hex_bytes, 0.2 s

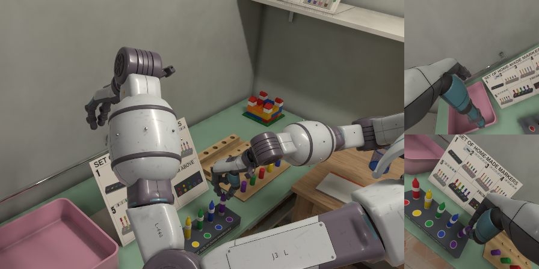R 124 915 1070, 0 100 1, -84 -1 54, 2, tips 21 41 152, 24 71 155, 9 56 79. L -192 584 908, 0 100 0, 77 0 -64, 119, tips 22 14 152, 30 -130 154, 6 -130 154. Base. Camera 1050, 3 54 84, 100 -6 0

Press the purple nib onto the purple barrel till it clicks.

80280380D800800800FFF800800800800800800800800800800800800800800800000800800800800800800800800800800800800
